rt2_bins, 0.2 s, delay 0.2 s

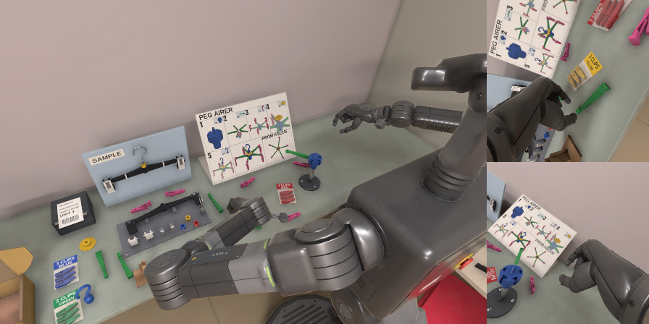R 484 -284 1043, 37 27 -89, 86 25 44, 11, tips 15 29 124, 15 66 125, 6 44 74, -10 40 66, -22 39 60. L 398 197 847, 15 30 -94, -90 43 0, 12, tips 15 -28 124, 15 -66 125, 6 -44 74, -10 -40 66, -22 -39 59. Base. Camera -151 476 1709, 64 -35 -68, -46 -89 1

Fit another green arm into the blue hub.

0 128 128 128 128 128 128 226 128 128 128 128 128 128 128 128 128 128 128 128 128 128 128 129 130 121 128 128 128 223 128 128 128 128 128 128 128 128 128 128 128 128 128 128 128 128 128 128
